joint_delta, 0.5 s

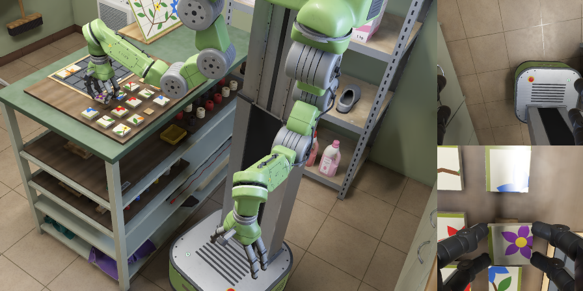R joints 65 -21 56 81 113 156 124, 233 -520 60, 0 0 -100, 25 -97 0, 41, tips 18 -28 146, 18 29 146, -18 29 146, -18 -28 146. L joints 14 -35 59 90 62 -151 138, 370 271 50, 0 0 -100, 0 -100 0, 126, tips 18 74 147, 18 -74 147, -18 -74 147, -18 74 147. Torso joints 751. Base. Camera 967 660 1034, -58 -48 -66, -69 72 8

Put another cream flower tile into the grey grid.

R568583550330572412078485t500515496i500477493m500477493r500522493 L500500500500500500500500 B500500500
